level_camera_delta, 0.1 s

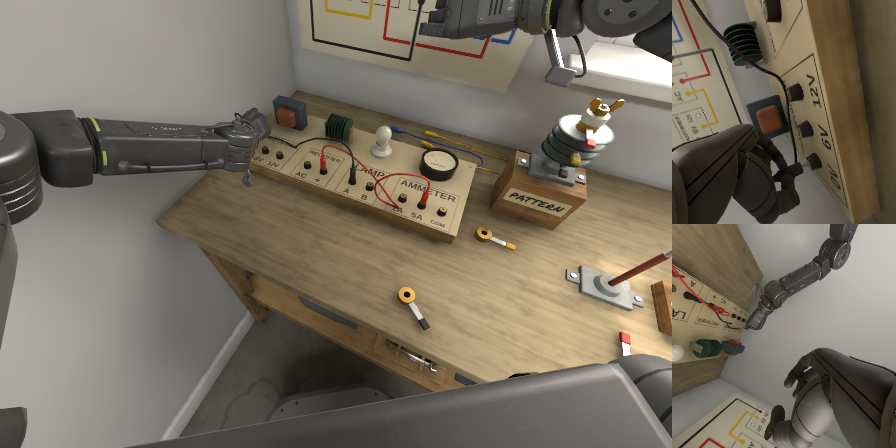R 155 158 461, -12 41 90, -99 0 -13, 14, tips 14 21 91, 14 58 91, 5 37 62, -8 34 56, -18 33 50. L -214 411 568, -61 48 63, -72 0 -69, 2, tips 15 -28 91, 15 -48 92, 5 -37 53, -8 -36 47, -18 -35 43. Base. Camera 483, 0 81 59, 100 0 0

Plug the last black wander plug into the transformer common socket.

R500500500500500500501t501499499i500500500m500500500r500500500l500501500 L500504500500500500498t502481488i505520484m500500500r500501500l501501501 B500500500
